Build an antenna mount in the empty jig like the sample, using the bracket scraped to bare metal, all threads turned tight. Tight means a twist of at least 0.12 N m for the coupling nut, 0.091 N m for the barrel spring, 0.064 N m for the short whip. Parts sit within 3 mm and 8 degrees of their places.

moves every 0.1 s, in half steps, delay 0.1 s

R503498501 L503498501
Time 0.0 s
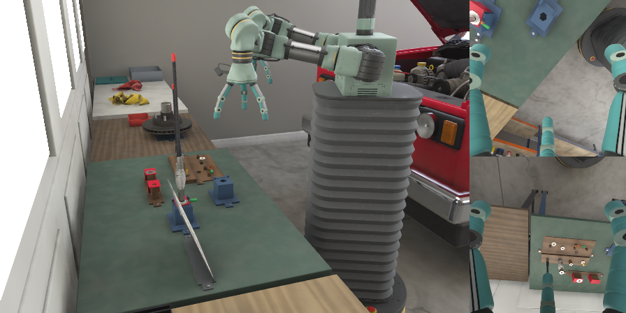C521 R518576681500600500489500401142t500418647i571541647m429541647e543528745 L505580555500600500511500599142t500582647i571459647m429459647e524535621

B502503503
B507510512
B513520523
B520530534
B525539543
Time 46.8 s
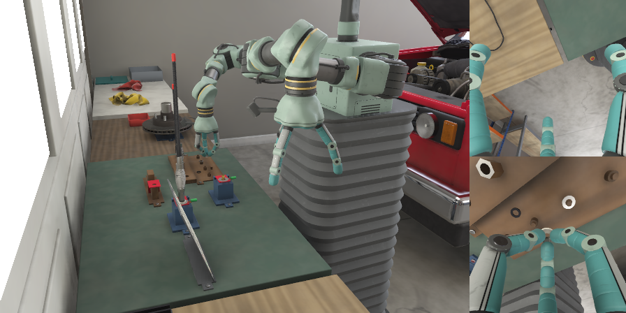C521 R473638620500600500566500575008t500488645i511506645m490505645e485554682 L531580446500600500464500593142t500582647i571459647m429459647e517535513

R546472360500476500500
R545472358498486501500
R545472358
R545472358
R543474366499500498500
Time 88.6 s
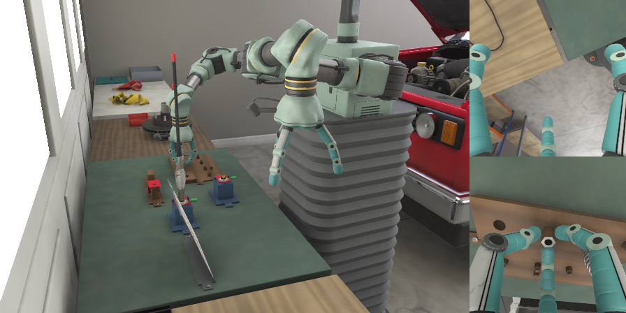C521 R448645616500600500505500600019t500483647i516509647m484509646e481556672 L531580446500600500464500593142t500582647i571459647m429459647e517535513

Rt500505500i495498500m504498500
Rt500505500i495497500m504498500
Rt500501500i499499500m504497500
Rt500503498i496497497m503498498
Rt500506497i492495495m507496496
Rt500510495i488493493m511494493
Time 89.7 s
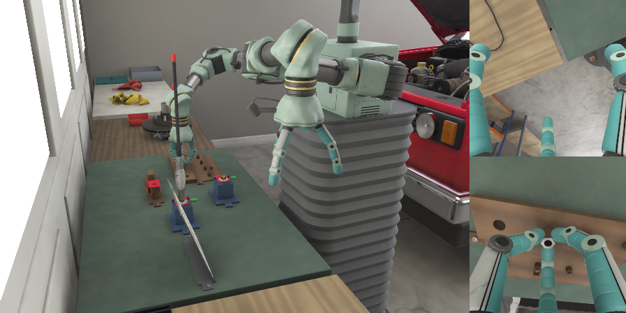C521 R449645616500600500505500600011t500487646i512507646m488507646e481556672 L531580446500600500464500593142t500582647i571459647m429459647e517535513

R538468452500444500500
R553468433500420500500
R562468423500404500500
R568468417500396500500
R571470414500394500500
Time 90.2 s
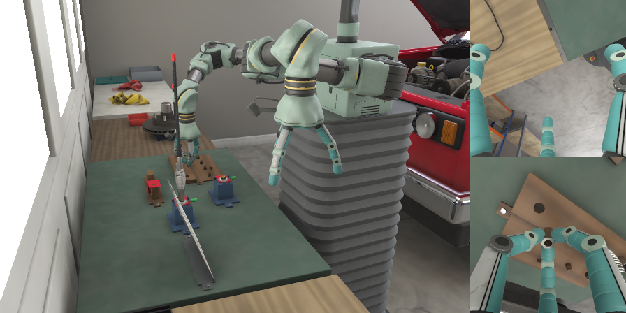C521 R459637602500600500450500587011t500487646i512507646m488507646e477548663 L531580446500600500464500593142t500582647i571459647m429459647e517535513

R570470413500394500500
R569470414500394500500
R569470414500396500500
R570470416499396498500
R570472416499394498500
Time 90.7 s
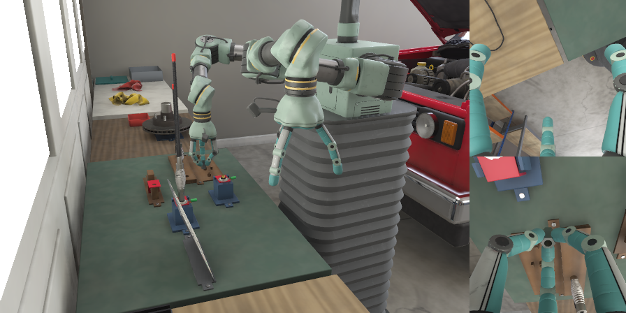C521 R474631582499600500402499519011t500487646i512507646m488507646e474541644 L531580446500600500464500593142t500582647i571459647m429459647e517535513

R567472419499396498500
R560476426500406500500
R551482439500422500500
R535494459500446500500
R521504477499470498500
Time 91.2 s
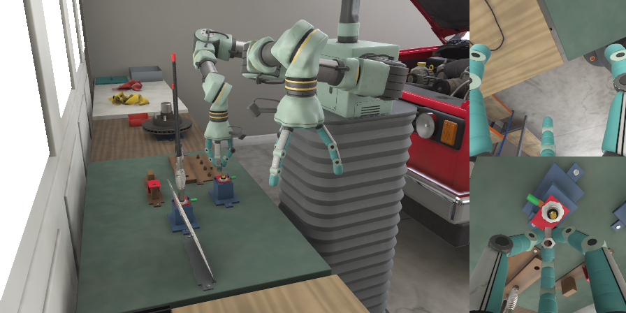C521 R488626565500600501415500447011t500487646i512507646m488507646e475536626 L531580445500600500464500593142t500582647i571459647m429459647e517535513

R509508492497488499500
R504504500
hold
R502496503500500500500
hold
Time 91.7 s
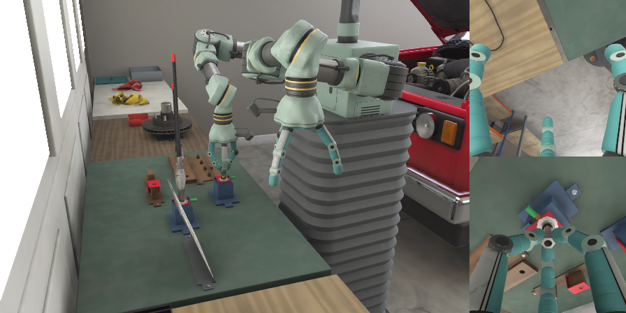C521 R490627563500600500420500440011t500487646i512507646m488507646e475537624 L531580446500600500464500593142t500582647i571459647m429459647e517535513

hold
Ri489494494m509494495
hold
R501498502
R500498504
hold
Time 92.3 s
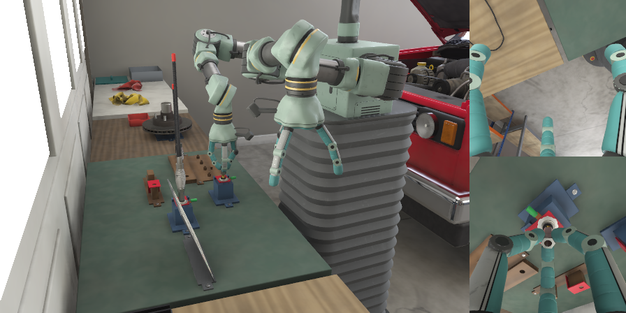C521 R489627563500600500420500440011t500487646i512507646m488507646e475537624 L531580446500600500464500593142t500582647i571459647m429459647e517535513

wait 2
R503498501
R503502501
R503506501
R501508502501500502500
R501508502
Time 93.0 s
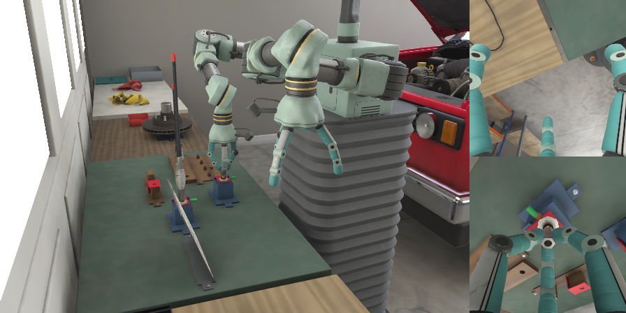C521 R489628563500600500420500440011t500487646i512507646m488507646e475537624 L531580446500600500464500593142t500582647i571459647m429459647e517535513

R501508502
R503508501
hold
R504502502
R502498503
